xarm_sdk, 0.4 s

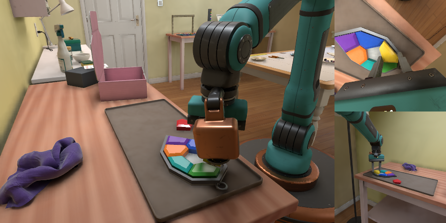R 670 -17 44, 0 0 -100, -45 89 0, 41. Camera 1039 199 326, -66 -63 -40, -69 73 -1
arm.set_servo_cartesian([670.2, -16.6, 43.9, 180.0, -0.2, -153.3])
arm.set_gripper_position(316)

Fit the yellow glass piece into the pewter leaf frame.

arm.set_servo_cartesian([670.5, -16.1, 31.3, 179.9, -0.3, -153.3])
arm.set_gripper_position(271)
